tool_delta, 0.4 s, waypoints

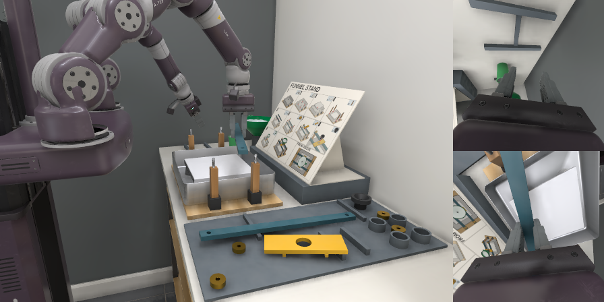R 36 219 895, 1 100 1, -100 1 -2, 23. L -126 260 1309, 34 82 47, -40 -33 85, 50. Base. Camera 406, 0 30 96, 100 1 0

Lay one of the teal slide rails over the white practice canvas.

R454506505498496472477 L500500500 B500500500
